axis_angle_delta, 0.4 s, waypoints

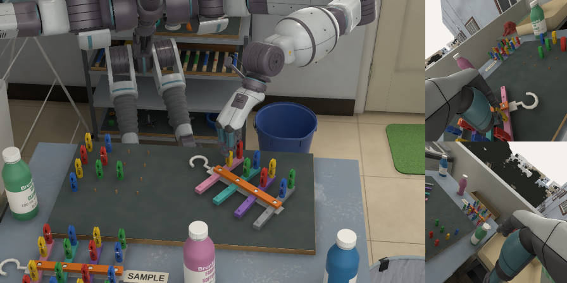R 550 -479 363, 0 0 -100, 100 0 0, 119, tips 21 -14 152, 30 130 154, 6 130 155. L 745 89 95, 5 -8 -100, -73 68 -9, 0, tips 20 -43 152, 25 -68 155, 9 -55 79. Camera 2087 -288 1240, -76 19 -63, 25 97 -1

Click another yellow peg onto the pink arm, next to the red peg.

right position: 0.0 0.0 0.0
left position: 0.0 0.0 -0.7; thumb: 0.5 -3.3 -1.4; index: 0.7 3.5 -1.8; middle: 0.0 0.0 0.0
